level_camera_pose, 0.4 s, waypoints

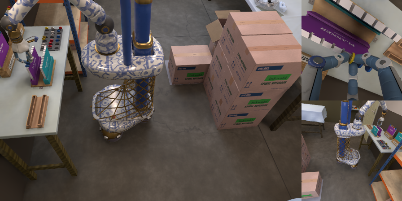R -666 993 994, 0 100 1, 12 1 -99, 10, tips 0 -14 144, 9 8 144, -10 9 144. Base. Camera 1915, 4 80 59, 100 -6 0
R334748498500600501512501401010t500500500i500500500m500500500 B500500500

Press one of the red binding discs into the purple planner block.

R334741507500600501515501401016t500498502i506500502m496500502
